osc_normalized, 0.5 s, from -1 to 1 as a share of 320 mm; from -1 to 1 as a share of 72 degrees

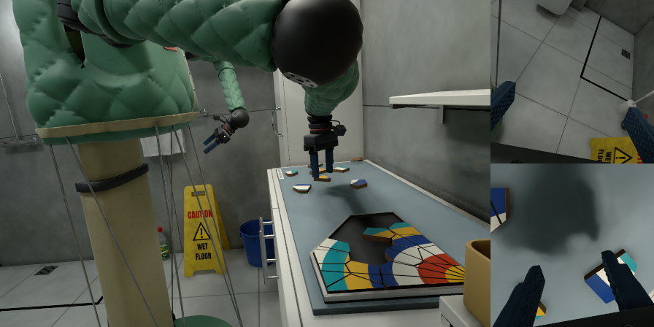R 570 33 71, 0 0 -100, -66 -76 0, 59. L 65 433 122, -82 -14 -55, -29 94 20, 110. Camera 515 -878 305, -20 96 -20, 98 18 -11

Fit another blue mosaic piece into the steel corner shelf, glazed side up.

[0.004, 0.314, -0.050, 0.000, 0.000, 0.213, -0.07, 0.001, 0.002, -0.001, 0.000, 0.000, 0.000, -1.00]
